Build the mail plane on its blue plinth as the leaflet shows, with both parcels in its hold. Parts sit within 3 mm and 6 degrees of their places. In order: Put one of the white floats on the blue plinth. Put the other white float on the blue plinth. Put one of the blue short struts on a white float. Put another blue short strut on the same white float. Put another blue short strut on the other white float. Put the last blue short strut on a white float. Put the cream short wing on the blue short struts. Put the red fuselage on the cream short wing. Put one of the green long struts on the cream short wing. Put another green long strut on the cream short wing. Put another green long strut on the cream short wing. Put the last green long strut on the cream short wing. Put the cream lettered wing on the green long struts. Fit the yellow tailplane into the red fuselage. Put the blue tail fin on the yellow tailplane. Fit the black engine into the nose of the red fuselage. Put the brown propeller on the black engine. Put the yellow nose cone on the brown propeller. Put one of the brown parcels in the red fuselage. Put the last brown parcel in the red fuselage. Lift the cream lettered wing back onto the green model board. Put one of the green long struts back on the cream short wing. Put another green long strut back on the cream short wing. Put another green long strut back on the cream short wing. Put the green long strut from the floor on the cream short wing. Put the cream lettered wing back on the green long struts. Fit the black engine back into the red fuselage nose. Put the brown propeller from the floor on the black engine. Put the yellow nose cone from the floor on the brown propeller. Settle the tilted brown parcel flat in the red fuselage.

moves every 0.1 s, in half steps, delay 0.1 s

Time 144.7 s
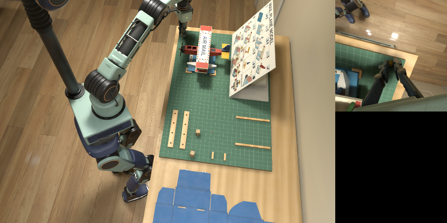C560 R512817564501600500463500593015e478712491

R500496500
R500480500501498497500
R498462497499494494490e491474489
R487456482494484478500e465446489
R479462466490472460500
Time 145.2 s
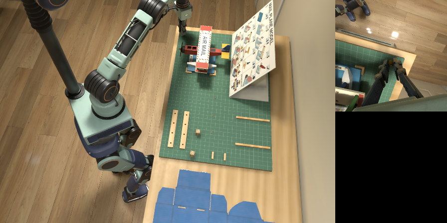C560 R512811563505600500460502592015e477709490

R473476456484464447500
R474486450477460444500
R476494449472462442500
R479496450469466442500
R478496448465468442500
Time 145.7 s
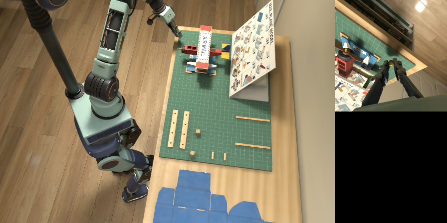C560 R505807551554584492443543570015e453692491

R478494448463472443500e414522540
R479492447459474443500
R481492449456478443500
R481490449455484441500
R482490448454488444500
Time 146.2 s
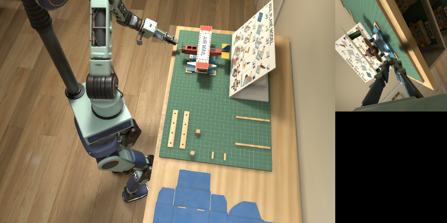C560 R499805537591540487465588532015e429698502

R484490447458492450500
R488490449465496458500
R499494461479500473500
R511498472491502489500
R511498487
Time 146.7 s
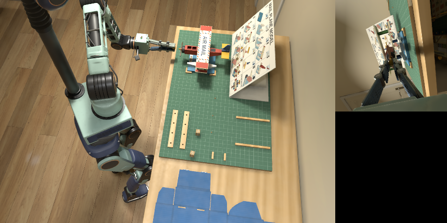C560 R497802524599500486500600502015e415718512

hold
R500502500500500500500
R500502500
hold
R503500501
